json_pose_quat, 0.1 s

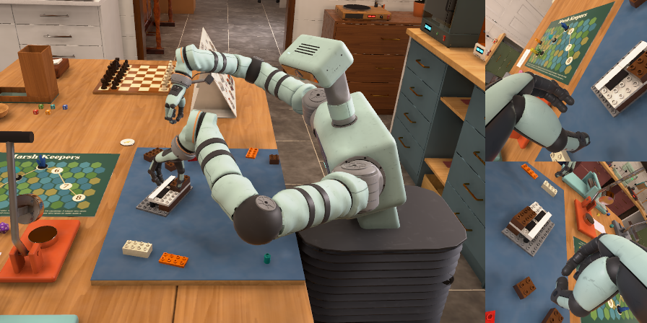R 592 -200 169, 0 0 -100, 50 87 0, 0, tips 15 31 91, 15 48 92, 5 36 62. L 580 115 151, 1 0 -100, -93 37 -1, 39, tips 13 -13 105, 21 -65 106, 5 -65 105. Base. Camera 442 1098 775, -4 -87 -50, -100 3 3
{"right": {"position": [0.592, -0.200, 0.169], "rotation": [0.000, -0.258, -0.966, -0.002], "gripper": 0.000, "thumb": [0.015, 0.031, 0.091], "index": [0.015, 0.048, 0.092], "middle": [0.005, 0.036, 0.062]}, "left": {"position": [0.580, 0.115, 0.151], "rotation": [0.002, -0.561, 0.828, -0.002], "gripper": 0.039, "thumb": [0.013, -0.013, 0.105], "index": [0.021, -0.065, 0.106], "middle": [0.005, -0.065, 0.105]}, "base": [0.000, 0.000, 0.000]}

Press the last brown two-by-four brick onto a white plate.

{"right": {"middle": [0.005, 0.036, 0.063]}, "left": {"position": [0.584, 0.165, 0.158], "rotation": [0.002, -0.562, 0.827, 0.000], "index": [0.021, -0.064, 0.106], "middle": [0.005, -0.066, 0.105]}}
